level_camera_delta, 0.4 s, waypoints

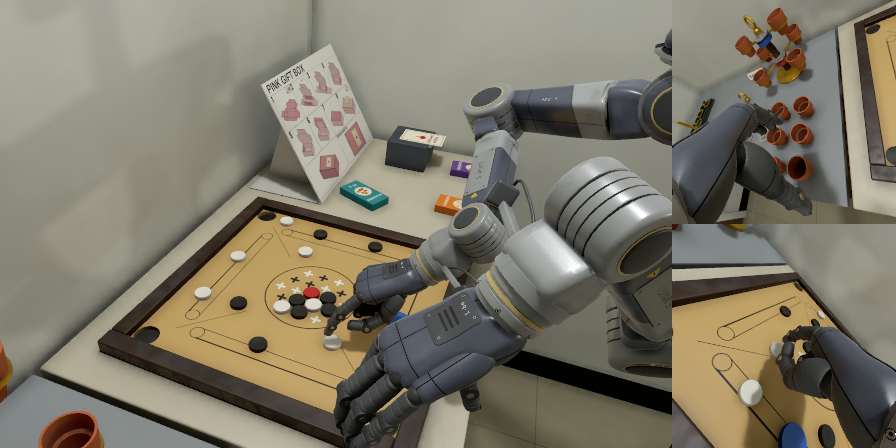R 78 579 583, -15 99 0, -99 -15 3, 0, tips 33 78 95, 29 110 121, 5 41 64, -10 37 59, -22 37 54. L 87 387 296, 0 100 0, 99 0 15, 96, tips 15 12 123, 21 -106 124, 4 -106 125, -13 -107 122, -28 -104 102. Base. Camera 614, 3 54 84, 100 -5 0

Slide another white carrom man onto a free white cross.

R501518508t500501500i500500500m500500501r500500500l500500500 L500500500500500500500 B500500500
